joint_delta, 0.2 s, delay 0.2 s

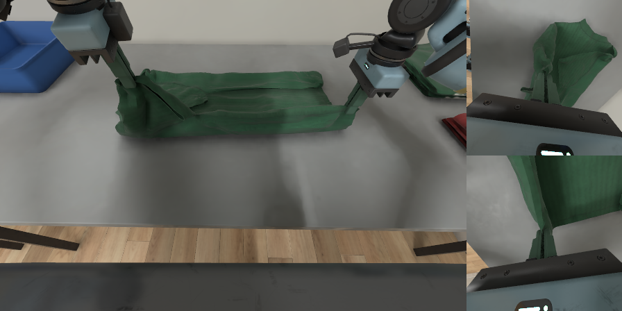R joints 117 46 -70 92 85 -105 -46, 566 -290 87, 0 0 -100, 100 0 0, 3. L joints 139 41 -83 103 -83 102 -19, 525 198 191, 15 2 -99, 98 14 15, 3. Torso joints 303. Base. Head 0 56. Camera 217 0 391, 56 0 -83, 0 -100 0

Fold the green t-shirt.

R487535512574516495540497 L500500500500500500500503 B527500500 E500500
